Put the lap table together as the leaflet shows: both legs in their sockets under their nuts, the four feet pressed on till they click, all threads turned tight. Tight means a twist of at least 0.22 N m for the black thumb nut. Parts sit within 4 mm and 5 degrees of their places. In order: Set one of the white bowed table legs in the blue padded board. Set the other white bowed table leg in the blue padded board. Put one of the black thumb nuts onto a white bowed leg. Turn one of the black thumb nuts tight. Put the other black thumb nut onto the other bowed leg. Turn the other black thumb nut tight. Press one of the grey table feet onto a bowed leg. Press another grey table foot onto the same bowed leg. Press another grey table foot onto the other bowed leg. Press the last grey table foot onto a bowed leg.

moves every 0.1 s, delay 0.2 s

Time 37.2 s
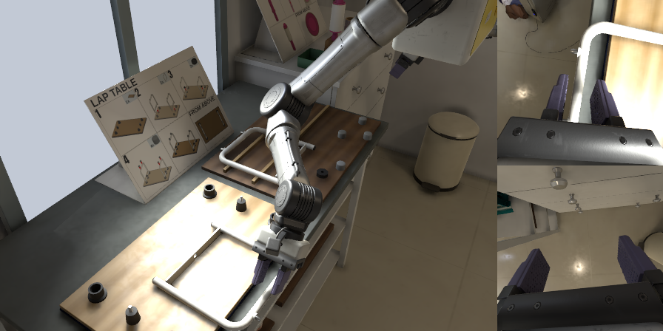C537 R637675631462591519544500590094e730612599 L511684383469580449415500553033e524639487

L500510499e503503498
Le501500499
hold
L499500500500500500467
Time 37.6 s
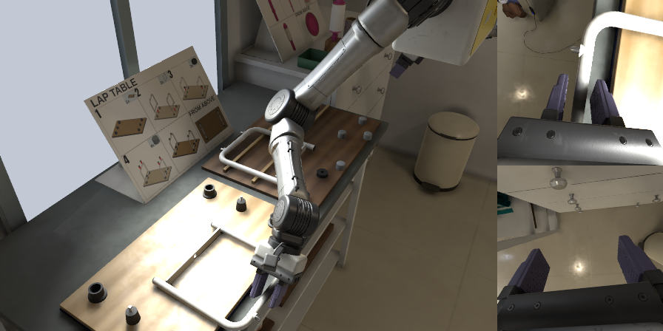C537 R637675631462591519544500590094e730612599 L510690382468580449416500554033e526640486

hold
hold
hold
hold
hold
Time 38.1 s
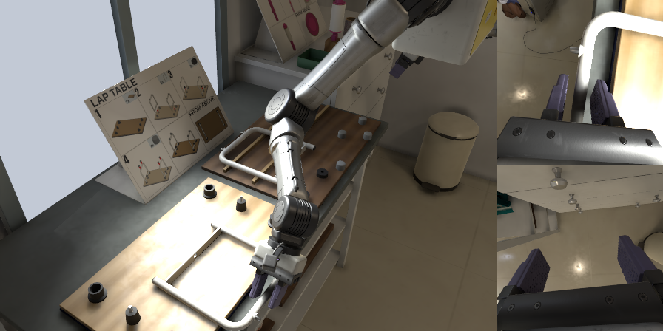C537 R637675631462591519544500590094e730612599 L510690382468580449416500554027e526640486

hold
hold
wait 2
L500494501
L498486502
